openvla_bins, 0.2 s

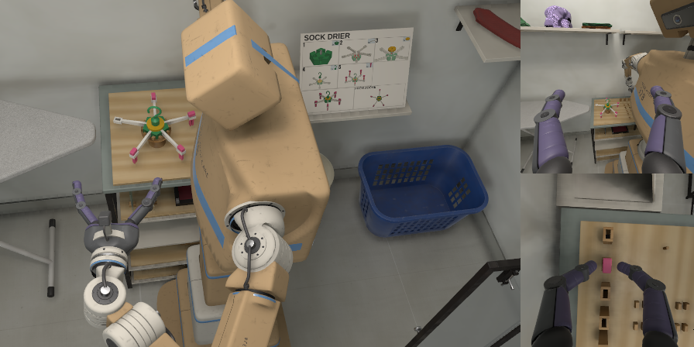R -22 -333 2035, 31 48 82, 19 82 -55, 30, tips 0 -24 146, 0 23 146. L -267 23 1048, -7 -78 62, 100 -4 7, 126, tips 0 75 146, 0 -74 147. Base. Camera 1567, 9 -57 -82

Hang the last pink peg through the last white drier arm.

127 131 132 128 128 128 61 128 128 128 128 128 128 128 128 128 128 128 128 255 128 128 128 128 128 128 128 128 128
